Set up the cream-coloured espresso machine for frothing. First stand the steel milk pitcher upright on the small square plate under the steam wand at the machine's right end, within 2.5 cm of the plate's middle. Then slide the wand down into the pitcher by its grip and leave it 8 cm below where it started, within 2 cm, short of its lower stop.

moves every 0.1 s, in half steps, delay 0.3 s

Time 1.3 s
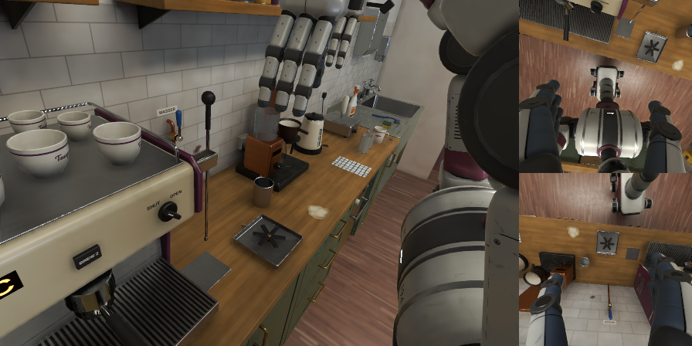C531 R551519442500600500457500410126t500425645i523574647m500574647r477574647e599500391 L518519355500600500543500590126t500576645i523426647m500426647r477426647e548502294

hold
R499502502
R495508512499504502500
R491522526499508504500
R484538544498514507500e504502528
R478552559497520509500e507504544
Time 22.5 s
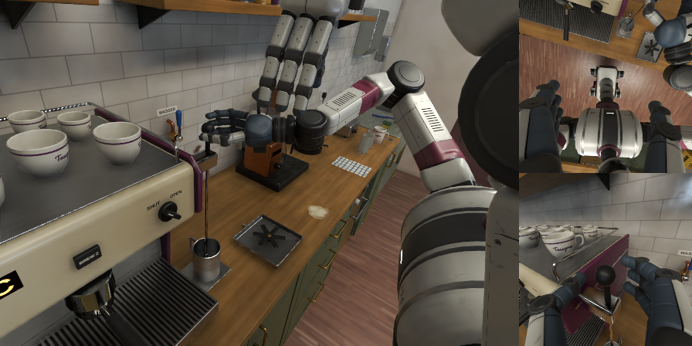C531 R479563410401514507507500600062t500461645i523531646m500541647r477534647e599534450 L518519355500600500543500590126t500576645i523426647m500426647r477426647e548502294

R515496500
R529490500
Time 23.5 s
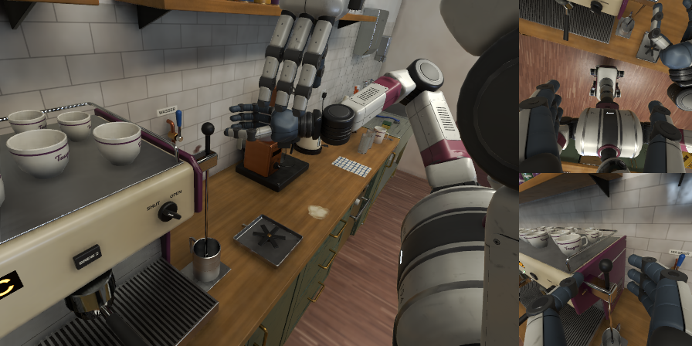C531 R493558409401514507507500600066t500458645i523541647m500541647r477541646e614532452 L518519355500600500543500590126t500576645i523426647m500426647r477426647e548502294

hold
hold
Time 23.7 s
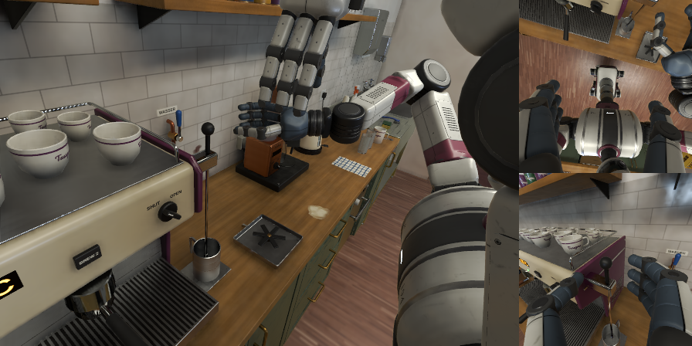C531 R499556409401514507507500600066t500458645i523541647m500541647r477541646e618532452 L518519355500600500543500590126t500576645i523426647m500426647r477426647e548502294

hold
R500500500
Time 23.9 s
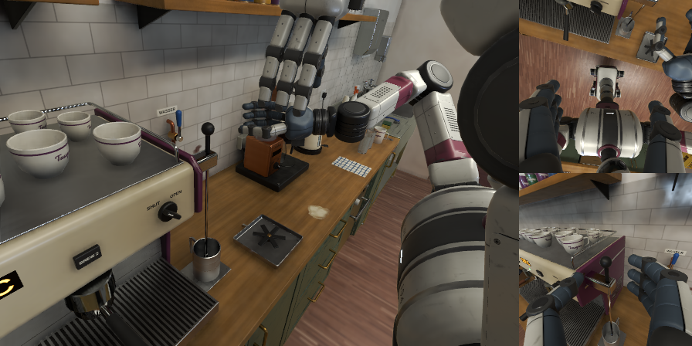C531 R501555409401514507507500600066t500458645i523541647m500541647r477541646e620532453 L518519355500600500543500590126t500576645i523426647m500426647r477426647e548502294

hold
hold
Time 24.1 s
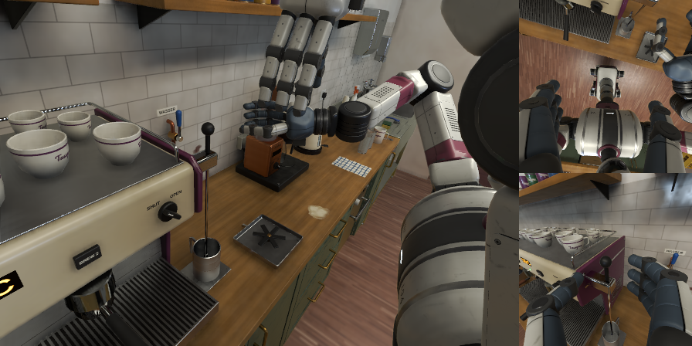C531 R501555409401514507507500600066t500458645i523541647m500541647r477541646e620532453 L518519355500600500543500590126t500576645i523426647m500426647r477426647e548502294

hold
hold
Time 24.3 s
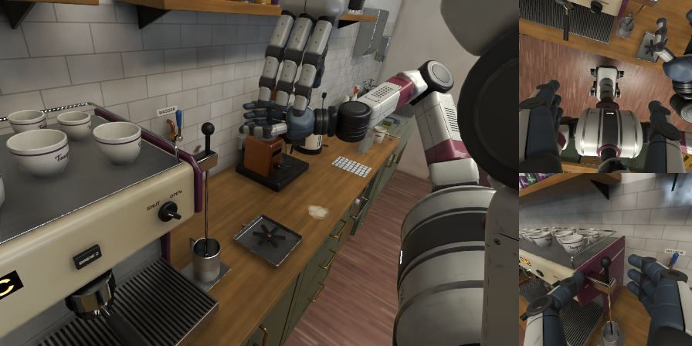C531 R501555409401514507507500600066t500458645i523541647m500541647r477541646e620532453 L518519355500600500543500590126t500576645i523426647m500426647r477426647e548502294

hold
hold
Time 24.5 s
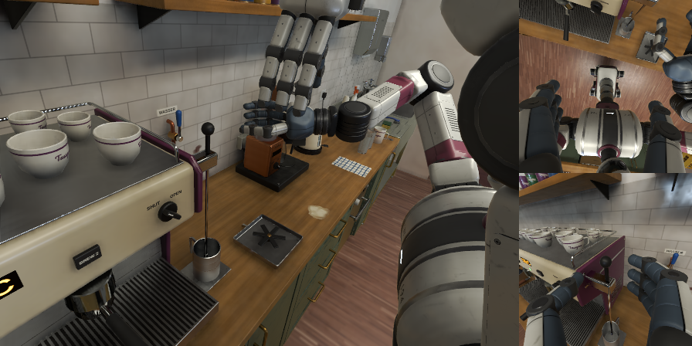C531 R501555409401514507507500600066t500458645i523541647m500541647r477541646e620532453 L518519355500600500543500590126t500576645i523426647m500426647r477426647e548502294

hold
hold
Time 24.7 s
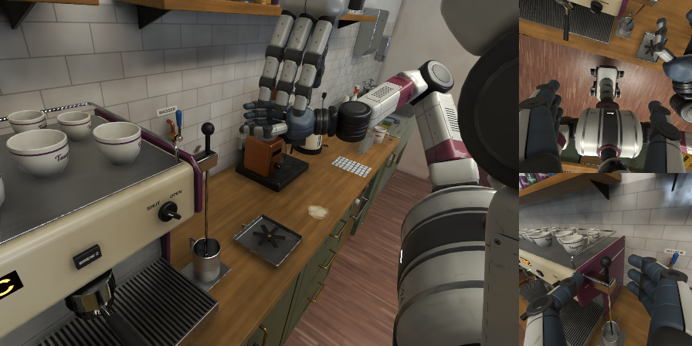C531 R501555409401514507507500600066t500458645i523541647m500541647r477541646e620532453 L518519355500600500543500590126t500576645i523426647m500426647r477426647e548502294

hold
hold
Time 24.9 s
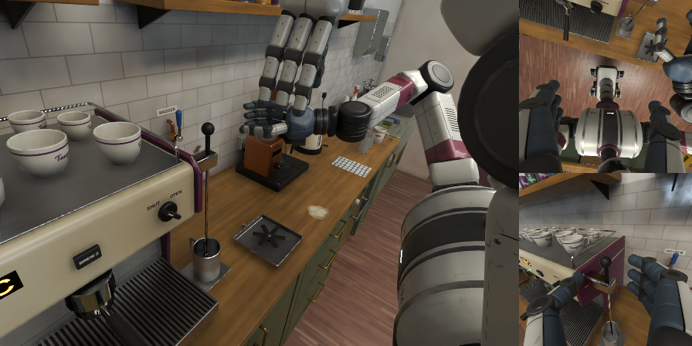C531 R501555409401514507507500600066t500458645i523541647m500541647r477541646e620532453 L518519355500600500543500590126t500576645i523426647m500426647r477426647e548502294

hold
hold
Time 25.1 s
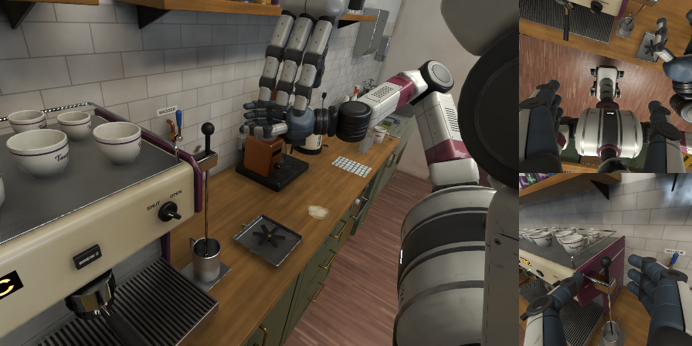C531 R501555409401514507507500600066t500458645i523541647m500541647r477541646e620532453 L518519355500600500543500590126t500576645i523426647m500426647r477426647e548502294

hold
hold
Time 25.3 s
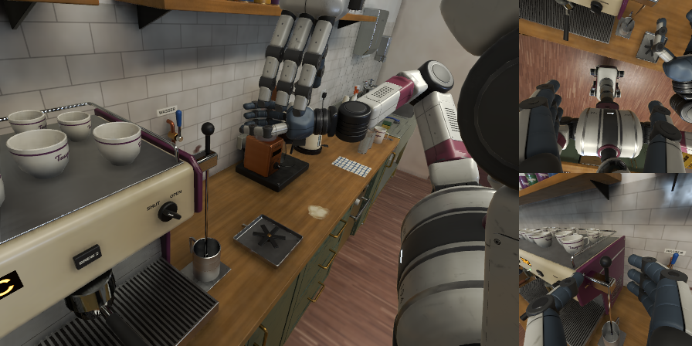C531 R501555409401514507507500600066t500458645i523541647m500541647r477541646e620532453 L518519355500600500543500590126t500576645i523426647m500426647r477426647e548502294

done
